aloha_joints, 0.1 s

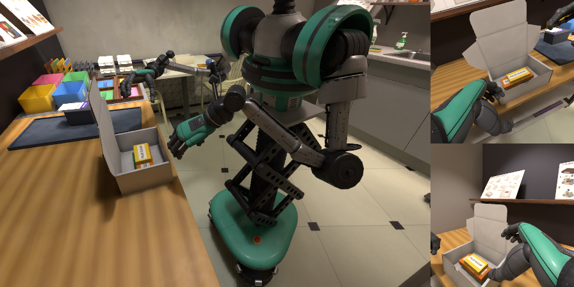R joints -1 45 7 120 90 -43 -3, 477 -191 1017, 22 72 -65, 86 17 48, 78, tips 15 1 124, 21 93 126, 4 95 125, -13 93 122, -27 95 107. L joints 8 27 -18 138 28 -83 41, 395 75 938, -3 -39 -92, -100 10 -1, 55, tips 15 -13 124, 21 -82 126, 4 -83 125, -13 -84 122, -27 -83 109. Torso joints 279. Base. Camera 545 564 1291, -37 -74 -57, -90 44 0
[0.136, 0.469, -0.322, 2.402, 0.492, -1.453, 0.719, 0.57, 0.015, -0.013, 0.124, 0.021, -0.082, 0.126, 0.004, -0.083, 0.125, -0.013, -0.084, 0.122, -0.027, -0.083, 0.109, -0.017, 0.788, 0.125, 2.092, 1.579, -0.745, -0.046, 0.82, 0.015, 0.001, 0.124, 0.021, 0.093, 0.126, 0.004, 0.095, 0.125, -0.013, 0.093, 0.122, -0.027, 0.095, 0.107, 0.279, 0.000, 0.000, 0.000]

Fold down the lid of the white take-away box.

[0.250, 0.372, -0.418, 2.293, 0.409, -1.470, 0.777, 0.49, 0.015, -0.016, 0.124, 0.021, -0.077, 0.126, 0.004, -0.079, 0.125, -0.013, -0.079, 0.122, -0.027, -0.079, 0.109, 0.096, 0.675, 0.112, 1.949, 1.799, -0.819, -0.344, 0.75, 0.015, 0.005, 0.124, 0.021, 0.091, 0.125, 0.004, 0.090, 0.125, -0.013, 0.089, 0.122, -0.027, 0.092, 0.108, 0.279, 0.000, 0.000, 0.000]
